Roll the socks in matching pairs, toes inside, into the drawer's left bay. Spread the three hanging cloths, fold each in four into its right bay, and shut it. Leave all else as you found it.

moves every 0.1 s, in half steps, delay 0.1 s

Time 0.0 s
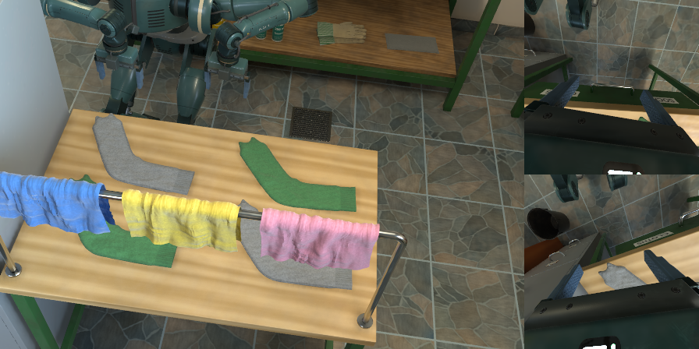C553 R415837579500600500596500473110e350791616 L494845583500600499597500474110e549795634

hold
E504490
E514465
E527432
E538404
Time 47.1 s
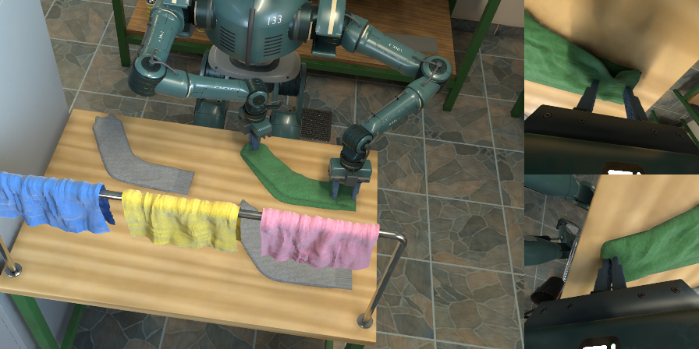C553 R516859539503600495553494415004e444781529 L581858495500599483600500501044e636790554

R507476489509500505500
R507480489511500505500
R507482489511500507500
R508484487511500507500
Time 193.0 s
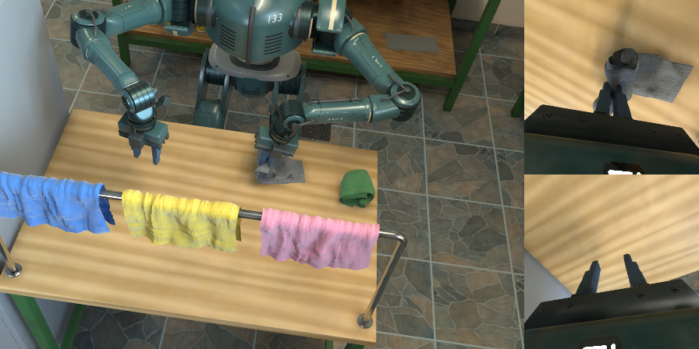C553 R446813487500600500593500463043e405764550 L523846512470595499595530501007e610792528

L521498504500486530500
L523500503498486531500
L525502503495484529500
L525504505497484529500
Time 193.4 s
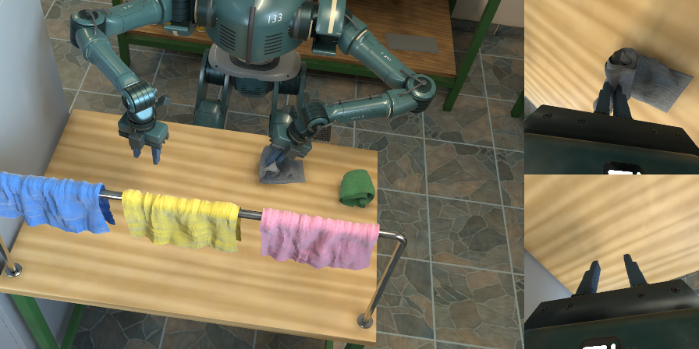C553 R446813487500600500593500463043e405764550 L527846513451587494586550510007e623795539

L525504505497484529500
L525506505497484529500
L525508505497488523500
L525510505498492516500
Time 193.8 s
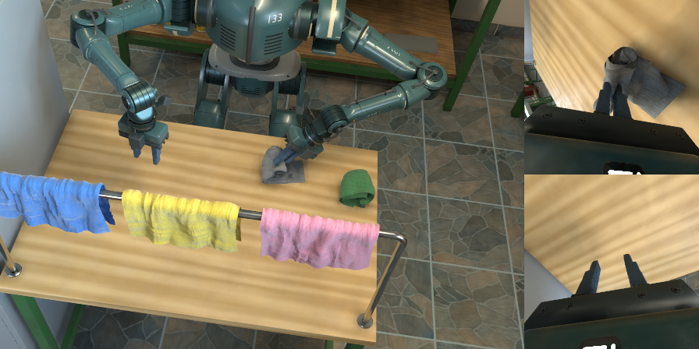C553 R446813487500600500593500463043e405764550 L533847514436575485573566517007e634796553

L525512503497496512500
L523516503497496510500
L519516504499496508500
L512512503
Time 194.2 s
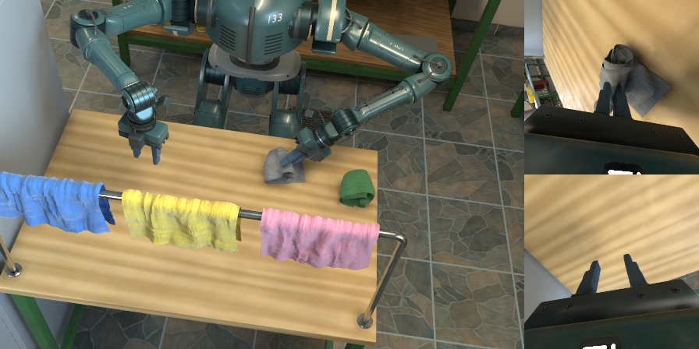C553 R446813487500600500593500463043e405764550 L538850515430569482567572518007e638794561

L508506501500498502500
hold
hold
hold
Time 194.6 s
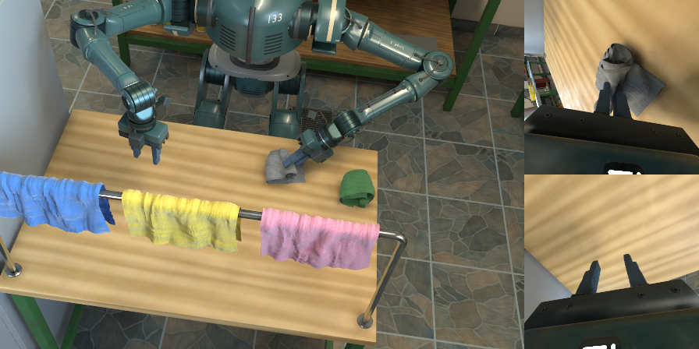C553 R446813487500600500593500463043e405764550 L539851515430568481566573519007e639794564

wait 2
L498500498
L498500498500500498505
L496498498500500496500
L496498498501500494505
L496496498501500494500
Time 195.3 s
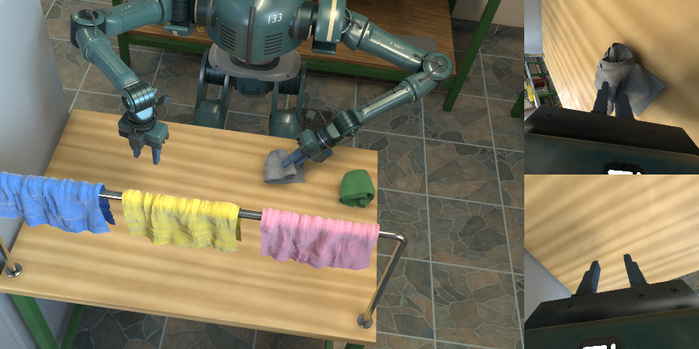C553 R446813487500600500593500463043e406764550 L539851515431570481567572519015e639794563

L498496498501500494507
L498496500501500494500
L500498500501500494506
L500496500501502494500
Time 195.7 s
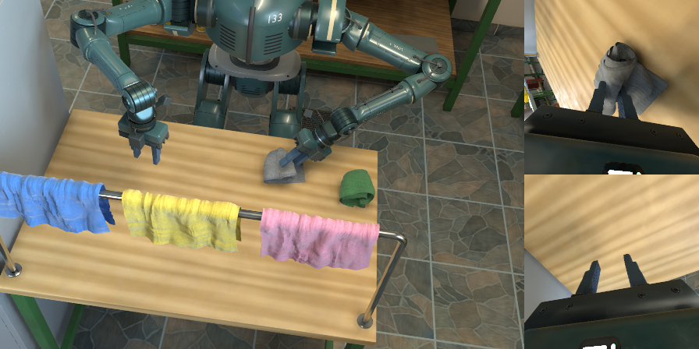C553 R446813487500600500593500463043e406764550 L538850514434573482570568520026e638794561

L502496502501502492500
L508496503501500492500
L515496504503500492504
L521496506503500490500
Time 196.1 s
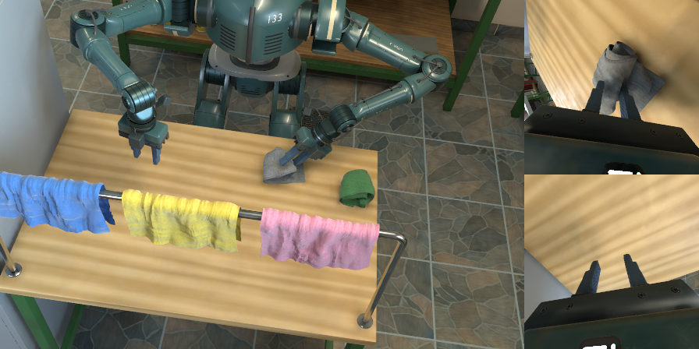C553 R446813487500600500593500463043e406764550 L539849515438577483574564520031e638794560

L525496507503500490500
L523496505503500490500
L517492504505500487505
L508486503506500481500
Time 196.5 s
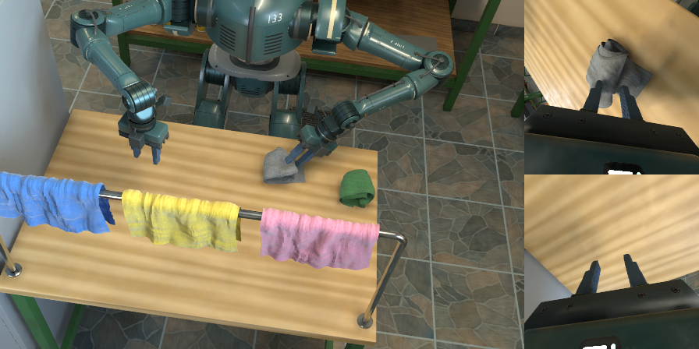C553 R446813487500600500593500463043e406764550 L544848516444582485579558521036e639792561

L504476502507500475504
L500468498507500473500
L498462498507500471503e469486443
L496464497507500471500e462480438
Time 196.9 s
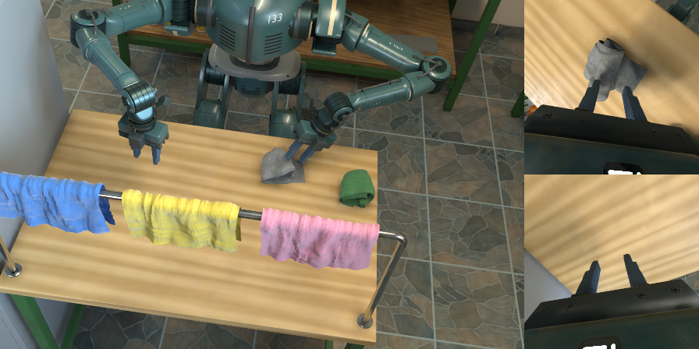C553 R446813487500600500593500463043e406764550 L545843516459591489587542524044e636792555

L494472497507502471503
L490484497506506469500
L484496498506510469503
L475502497506512467500
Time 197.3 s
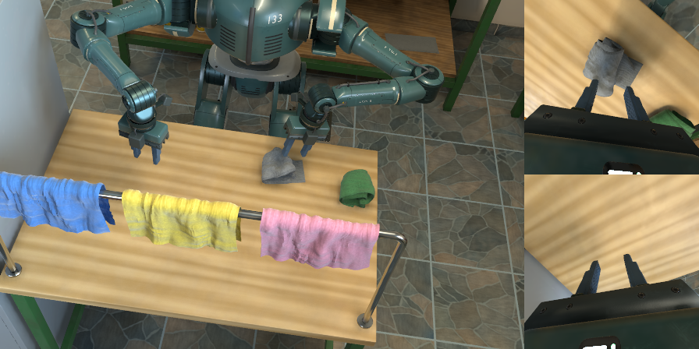C553 R446813487500600500593500463043e406764550 L543838516480598494595521523050e627788542

L469504498506512467500
L461502497504514467500
L455502495504514467505
L451502494504514467500
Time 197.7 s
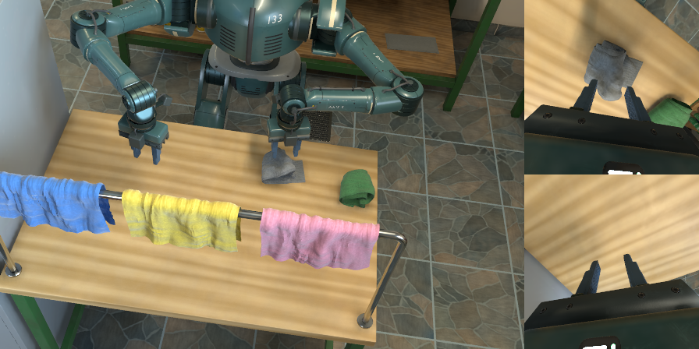C553 R446813487500600500593500463043e406764550 L536838515503600499599497514054e610787528

L449502494505512471500
L459502497503510477500e418482470
L474502499502506486500e446480484
L488500499
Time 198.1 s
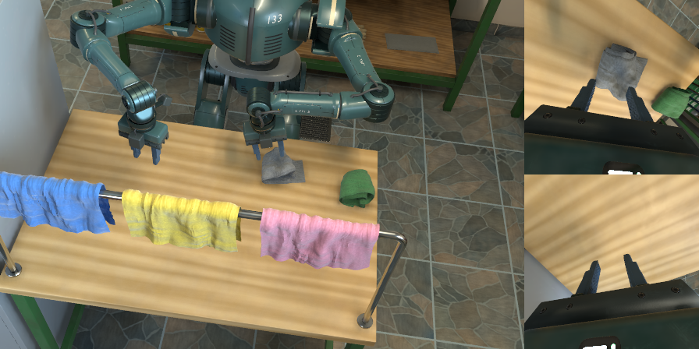C553 R446813487500600500593500463043e406764550 L526839514523597501597477506055e590784518

hold
hold
hold
L502504500
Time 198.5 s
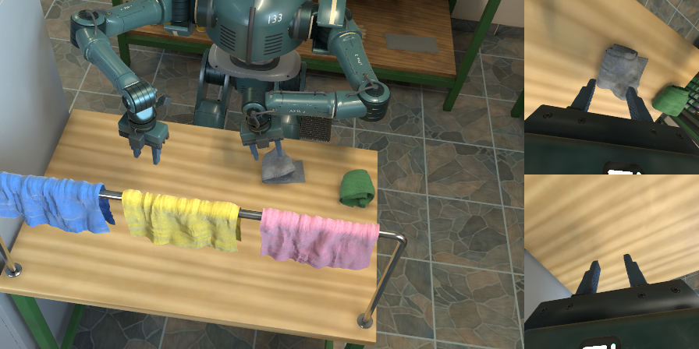C553 R446813487500600500593500463043e406764550 L525838514524597501597476506055e587782517

L502510502500502500500
L505520505500504500500
L505526507500504500500
L505530507500504500500
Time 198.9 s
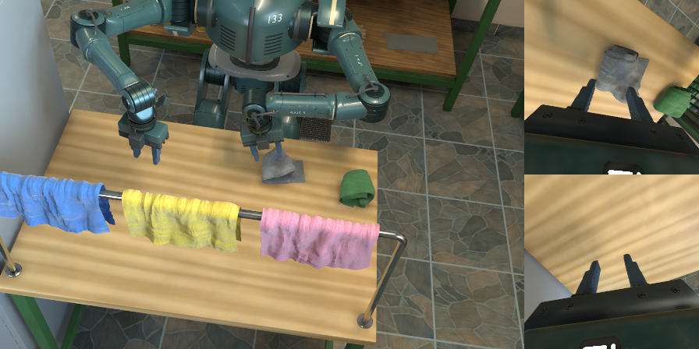C553 R446813487500600500593500463043e406764550 L526841515524597501597476504055e587783518

L503532506500506500500
L503534506500506500500
L502532504500504500500
L502532504500504500500
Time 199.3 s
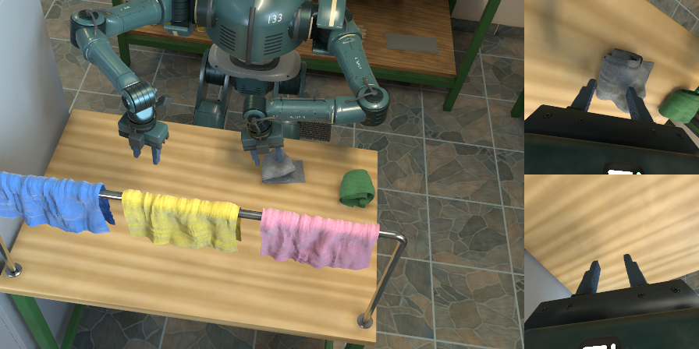C553 R446813487500600500593500463043e406764550 L527848516524597500597476500055e588787518

L502534502
L500532500
L498530500
L500522500
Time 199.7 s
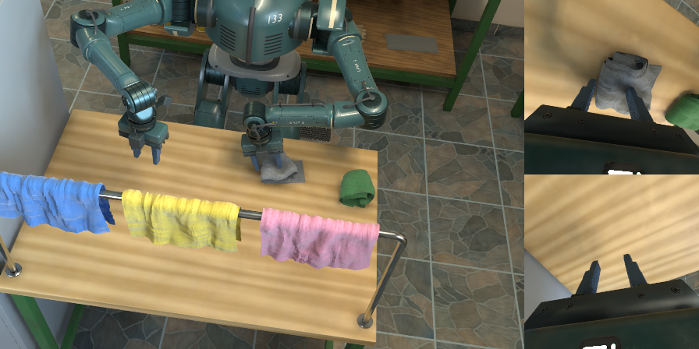C553 R446813487500600500593500463043e406764550 L527855516524597500597476499055e588791518

L500514500
L500508500
hold
hold
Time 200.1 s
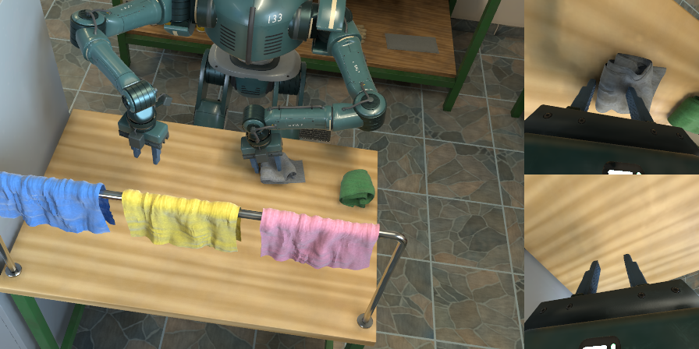C553 R446813487500600500593500463043e406764550 L527857516525597500597475499055e587792518

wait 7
L500504500500500502496
L502504500500500500500
L504504500500500498491
L506502499500500496500
L506502499502500496493
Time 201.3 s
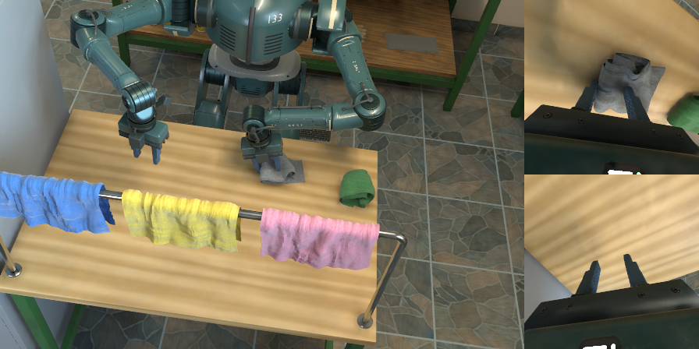C553 R446813487500600500593500463043e406764550 L527857516526597499597474499046e587792518

L506504499502500496500
L506504501500500496494
L506502501500500496500
L506502501501500494494
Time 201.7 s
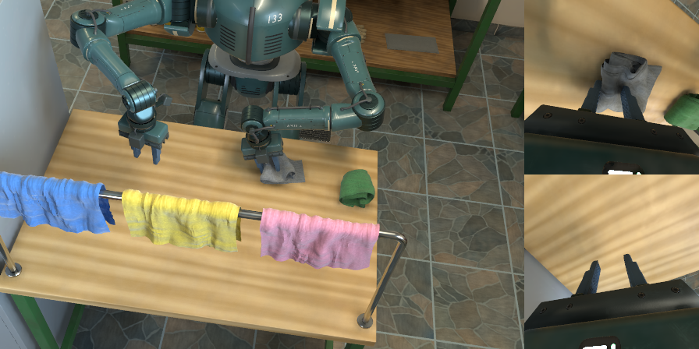C553 R446813487500600500593500463043e406764550 L529857516529596499596471499034e586792518

L508502499501500494500
L508504499501500492495
L508502501499500492500
L506502501499500492490
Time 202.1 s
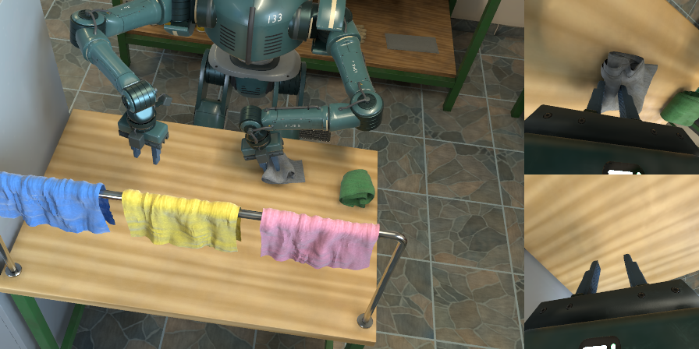C553 R446813487500600500593500463043e406764550 L530857516534594500594466499025e585792517

L506502499499500492500
L506502499501500492492
L506502499501500492500
L506502499501500490494
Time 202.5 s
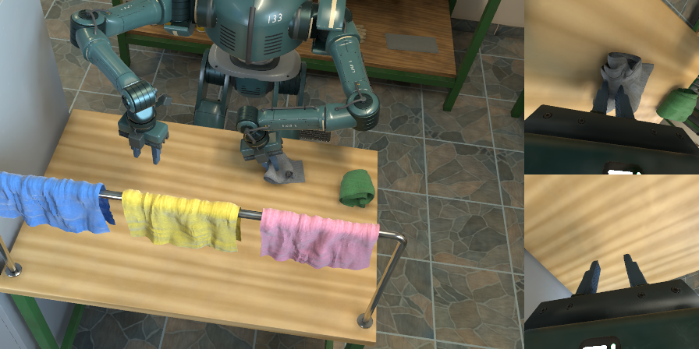C553 R446813487500600500593500463043e406764550 L531856516539592499592461499013e583791517

L506502499499500490494
L506502499499500490494
L506502499499500494494
L504502500500500498495
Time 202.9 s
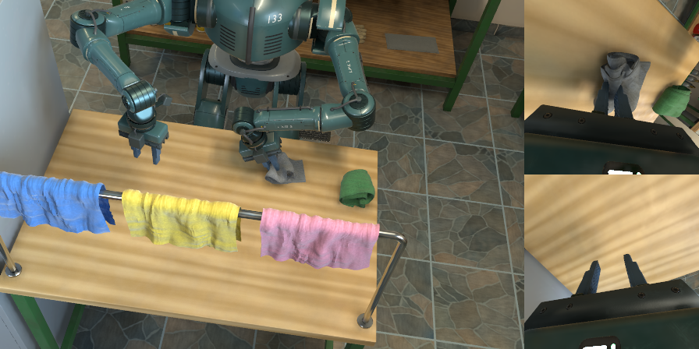C553 R446813487500600500593500463043e406764550 L531856516545589499589455499011e580791516

hold
hold
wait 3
L504500500500498502500
L506496499501498508500e520486502
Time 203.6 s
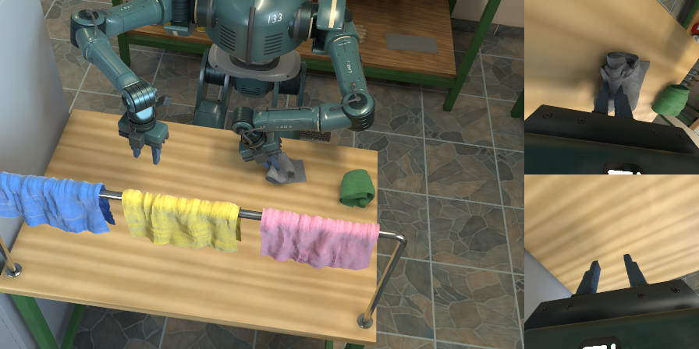C553 R446813487500600500593500463043e406764550 L532856516546589499589454499011e580791516

L508490501500498518500e533470504
L508484501501496524500e556474509
L510482501501496528500e566486516
L510482501502496530500e573494521
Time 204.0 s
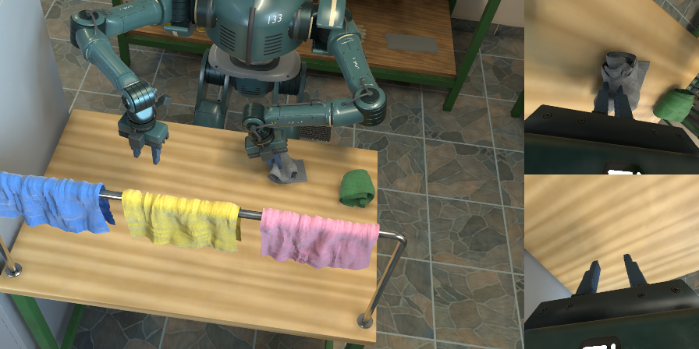C553 R446813487500600500593500463043e406764550 L533853516533594500594467501011e586787517

L512484501500496530500e572498526
L512488501500494530500e572500530
L512488501500494530500e569510534
L512488501500494530500e571518540
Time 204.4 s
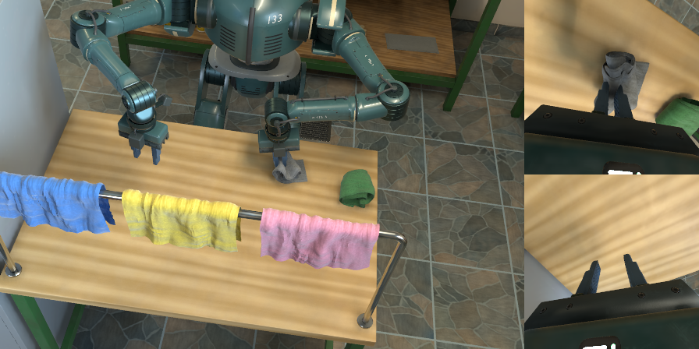C553 R446813487500600500593500463043e406765550 L536850516512599500599488504010e601786523

L514490502500494530500e570512544
L514490502498494531500
L514490502498494532500
L514492502498496532500
